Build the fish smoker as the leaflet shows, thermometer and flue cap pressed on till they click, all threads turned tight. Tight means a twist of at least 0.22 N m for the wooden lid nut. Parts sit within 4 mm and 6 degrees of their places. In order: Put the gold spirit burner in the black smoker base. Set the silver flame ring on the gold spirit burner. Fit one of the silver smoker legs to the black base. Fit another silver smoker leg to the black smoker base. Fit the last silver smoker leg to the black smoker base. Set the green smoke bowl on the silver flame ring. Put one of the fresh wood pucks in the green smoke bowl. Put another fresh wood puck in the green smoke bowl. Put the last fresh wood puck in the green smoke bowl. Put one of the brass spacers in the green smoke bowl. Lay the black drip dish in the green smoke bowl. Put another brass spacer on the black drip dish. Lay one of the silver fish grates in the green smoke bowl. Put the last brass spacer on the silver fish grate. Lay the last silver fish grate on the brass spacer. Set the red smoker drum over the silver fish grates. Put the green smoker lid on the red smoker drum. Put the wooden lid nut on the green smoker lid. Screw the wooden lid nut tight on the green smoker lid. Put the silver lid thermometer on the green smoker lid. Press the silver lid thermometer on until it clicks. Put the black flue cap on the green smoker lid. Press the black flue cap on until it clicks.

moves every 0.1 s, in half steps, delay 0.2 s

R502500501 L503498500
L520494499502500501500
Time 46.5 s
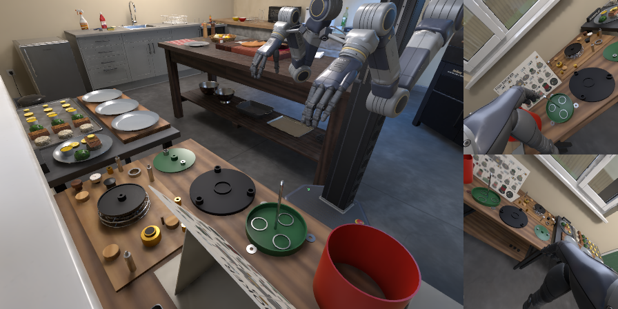C534 R536572512500600500422500438096t515488623i521606624m504606625r487607622l472604602e584584563 L556565392500600500578500562096t515512623i521394624m504394625r487393622l472396602e622571431

L545486497505502504500
R504498501 L572480494509504508500
L594474489513506509500
L587474491512506508500
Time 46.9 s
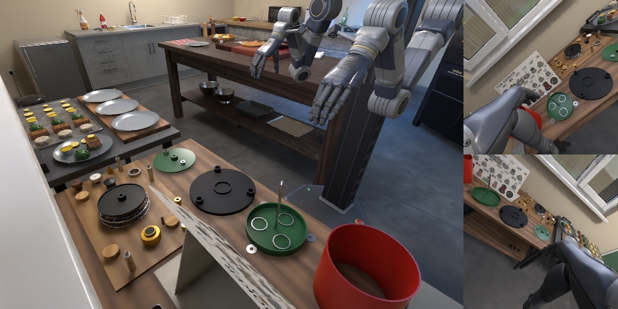C534 R536572512500600500422500438096t515488623i521606624m504606625r487607622l472604602e584584563 L562563391498600502579500561096t515512623i521394624m504394625r487393622l472396602e623572431

L563482494507504504500
L545488497506502502500
L540488497506502502500
L541484496505502504500e544498459
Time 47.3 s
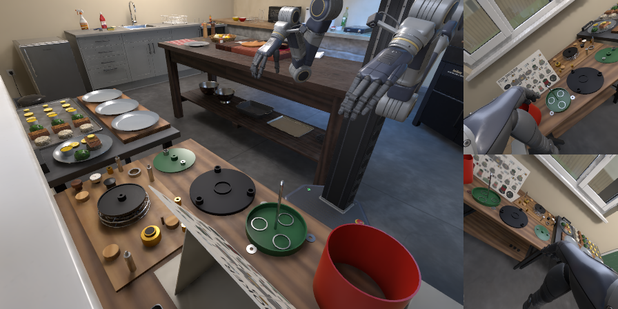C534 R537572512500600500422500438096t515488623i521606624m504606625r487607622l472604602e584584563 L578558389493599510581500559096t515512623i521394624m504394625r487393622l472396602e628573428

L551484494506502505500e590498430
L570484492510502506500e613492429
L582480492512504508500e612486441
L592474492512506508500e612480454
